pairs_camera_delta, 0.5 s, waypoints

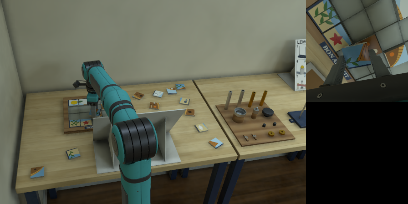R -278 41 1470, -8 79 60, 1 -61 80, 50. Base. Camera 1010, 7 -79 -61

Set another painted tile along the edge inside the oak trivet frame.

position x=+104 y=-13 z=+56 rotation rx=+1.4 ry=-10.3 rz=-8.2 grip=-10
